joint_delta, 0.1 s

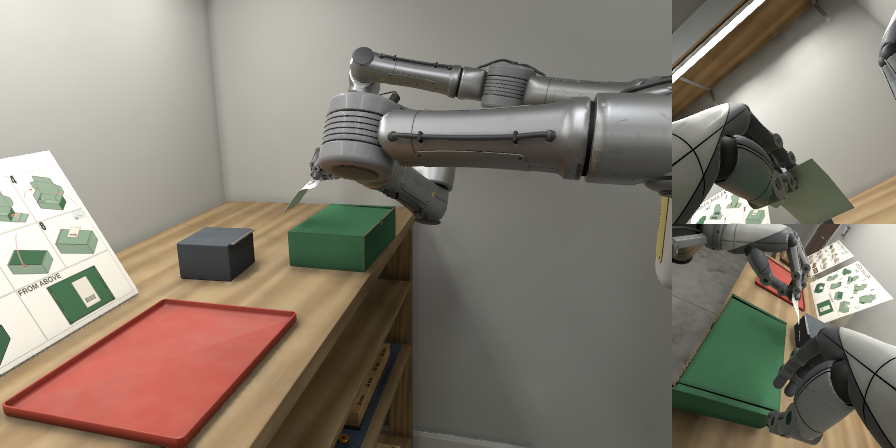R joints 90 36 -61 39 118 -86 -65, 795 -167 1005, 0 1 -100, 2 100 1, 26, tips 15 30 134, 25 72 136, 7 71 135, -11 72 131. L joints 89 30 -100 102 0 -110 119, 738 25 1037, 82 26 -52, -47 -21 -86, 0, tips 17 -43 133, 26 -53 135, 5 -56 135, -12 -49 129. Torso joints 635. Base. Camera 87 921 1226, 55 -79 -26, -83 -56 -4

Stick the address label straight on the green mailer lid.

R495502498515500510507494t501506498i499496498m500498499r500499500 L506428506463509466509500t501476489i494515493m500509495r500500500 B500500500
